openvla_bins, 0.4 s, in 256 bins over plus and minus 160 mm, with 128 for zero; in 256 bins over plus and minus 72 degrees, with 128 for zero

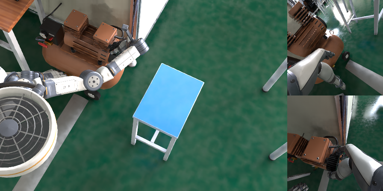R -130 -227 1837, -75 28 60, 37 -57 74, 62, tips 15 8 125, 21 85 126, 4 86 126, -13 79 121, -28 81 109. L -436 -42 1927, -6 40 91, -83 49 -27, 96, tips 15 12 123, 21 -106 124, 4 -106 125, -13 -107 122, -28 -104 102. Camera 2099, 6 -41 -91

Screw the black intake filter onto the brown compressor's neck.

128 128 128 132 130 128 181 128 127 128 128 129 128 128 130 128 128 132 128 128 131 128 128 128 128 128 128 128 255 128 128 128 128 128 128 128 128 128 128 128 128 128 128 128
